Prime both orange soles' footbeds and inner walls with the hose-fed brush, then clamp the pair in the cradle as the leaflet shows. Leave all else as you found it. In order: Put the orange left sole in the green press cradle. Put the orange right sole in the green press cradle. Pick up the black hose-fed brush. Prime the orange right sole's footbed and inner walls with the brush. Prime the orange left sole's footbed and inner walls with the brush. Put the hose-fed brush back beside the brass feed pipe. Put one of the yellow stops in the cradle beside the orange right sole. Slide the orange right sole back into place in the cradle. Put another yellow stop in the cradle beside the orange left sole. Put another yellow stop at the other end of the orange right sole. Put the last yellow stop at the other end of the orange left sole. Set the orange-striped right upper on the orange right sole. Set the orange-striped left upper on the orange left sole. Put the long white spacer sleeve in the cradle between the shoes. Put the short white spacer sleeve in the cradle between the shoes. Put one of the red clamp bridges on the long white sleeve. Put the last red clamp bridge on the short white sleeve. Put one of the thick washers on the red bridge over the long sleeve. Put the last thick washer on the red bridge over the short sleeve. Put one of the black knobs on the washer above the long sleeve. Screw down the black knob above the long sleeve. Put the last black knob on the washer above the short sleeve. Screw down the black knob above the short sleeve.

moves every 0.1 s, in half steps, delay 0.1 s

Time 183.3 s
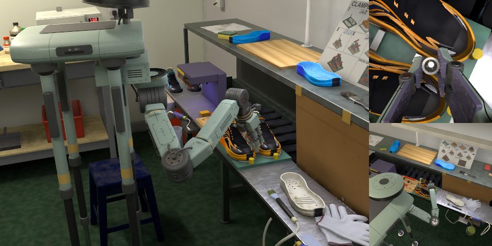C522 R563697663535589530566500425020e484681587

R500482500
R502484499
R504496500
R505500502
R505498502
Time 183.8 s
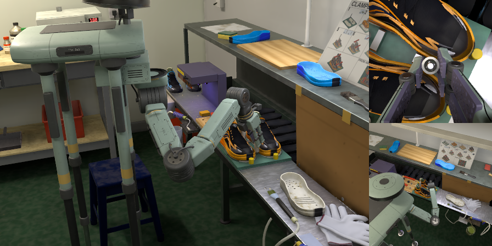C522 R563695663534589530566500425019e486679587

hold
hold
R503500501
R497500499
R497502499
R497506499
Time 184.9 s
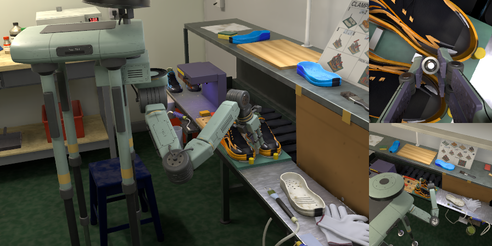C522 R563698663534589530566500425019e484681587

hold
R500502500
hold
hold
R500500500500500500510
R500500500500500500506
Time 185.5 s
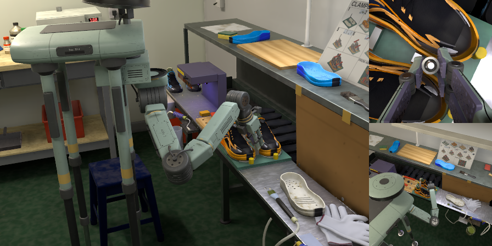C522 R563698663534589530566500425020e484682587

hold
hold
hold
hold
R497480497
R492458495
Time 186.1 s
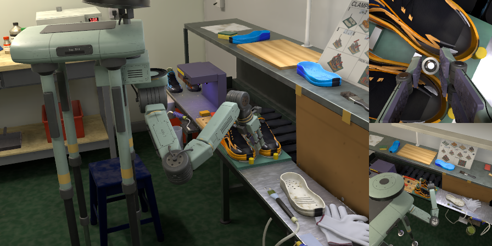C522 R563698663534589530566500425026e484682587

R491438493
R492426496498496501500
R502410506498488501500
R510402520500482500500
R512398538500476500500
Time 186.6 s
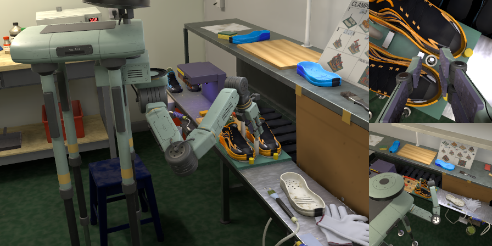C522 R562679663533589531570500428026e492667585

R506408555500474500503
R493432579500472500500
R480462595498472501500e574464536
R470484607498474501500
R464496610501476502500
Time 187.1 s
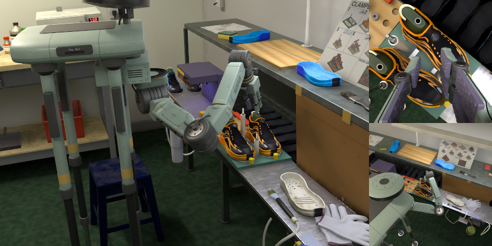C522 R561661679525590536583499445029e508655591

R462502610501476502500
R464502608500476500500
R464502610500474500500
R464500608502476499503
R463504606502476499503e562486575
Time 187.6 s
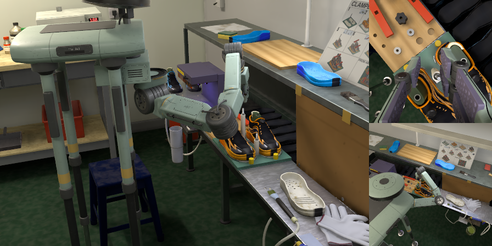C522 R551661711515590540594499466029e529646609

R463514606500474500500e561494584
R461532602500474500500
R461550589500474500500
R460570575501474502500
R463584565501476502500
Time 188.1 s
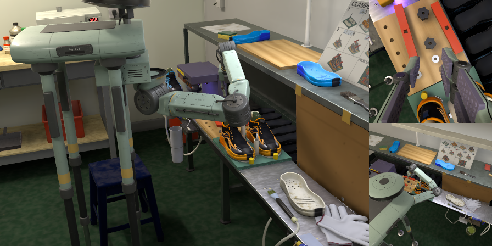C522 R541669736505591542599499489032e541648628

R462592559500476500500
R463590555502476499500
R465586549502478499500
R473574542500482500500
R482556530500488500500
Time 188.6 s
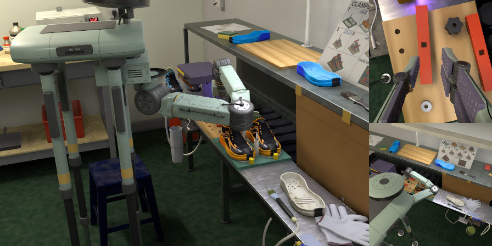C522 R532690750497591542600500508032e544657637

R489540521
R497520510
R501506502500500500500
hold
R500500500
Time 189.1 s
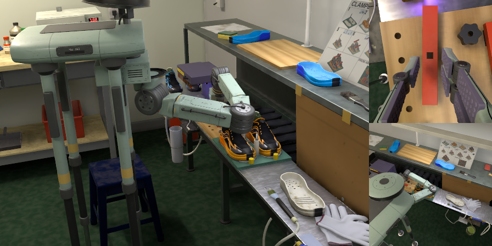C522 R529699755494591542599500514032e545661642

R501502502
R498514507
R498528511e498524507
R496534512
R498530511
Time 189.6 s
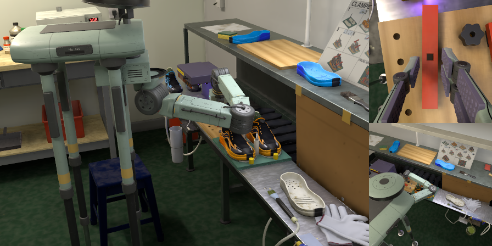C522 R529702756494591542599500514032e545665643

R498516507
hold
hold
R500500500502500499487
hold
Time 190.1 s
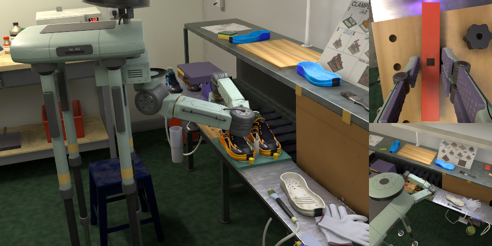C522 R529705758494591542599500514032e545666644

R500500500500500500500
hold
hold
hold
R500498500500500500490
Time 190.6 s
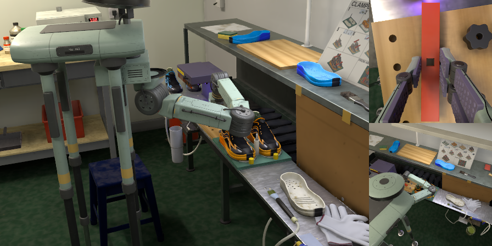C522 R529705758494591542599500514026e545666644

hold
hold
R500500500
hold
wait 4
R500480500
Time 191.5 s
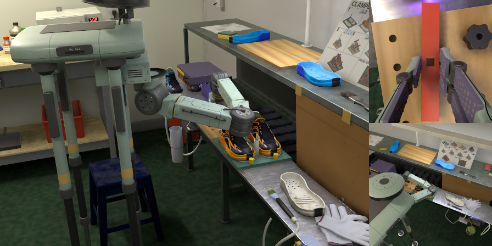C522 R529705758494591542599500514025e545666644

R501460497500502500500
R504450488500510500500
R510450475500518500500
R516452462500528500500
R519454454500534500500
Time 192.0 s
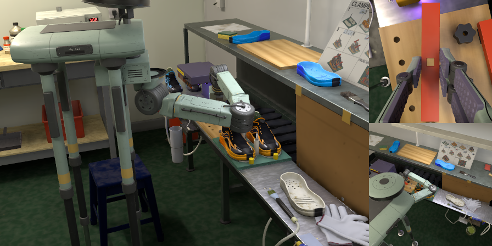C522 R531694753500591542600500501025e545659640

R519456454500536500500
R519456454500536500500
R518454452500538500500
R518454452500538500500
R518454452498538501500
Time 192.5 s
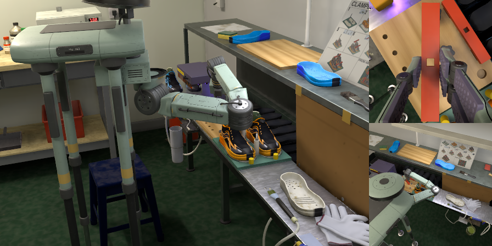C522 R536682741514590540595500468025e542652630

R520456452498538501500
R520456450500538500500
R520460450500536500500
R521464447500536500500e483478472
R524468444500538500500
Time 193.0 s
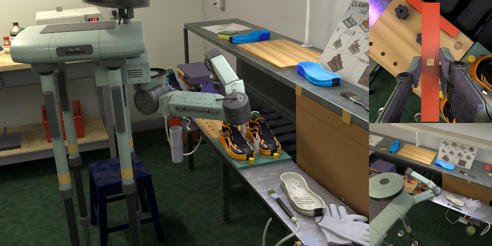C522 R540672729525591534581500441025e539645624

R524474440500538500500
R524480438500538500500
R524484438500538500500
R524484440498538501500
R525484437498538501500e469472463
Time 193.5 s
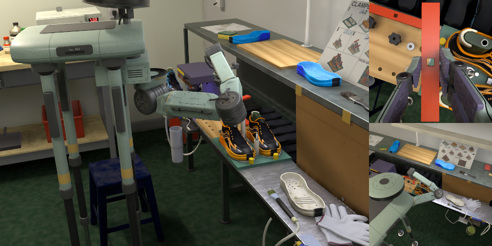C522 R546666713535590524556500417025e533640614

R525484437500538500500e459456458
R521486443500532500500e458454462
R517490453500528500500e470476473
R512504470500518500500e484496485
R506520487
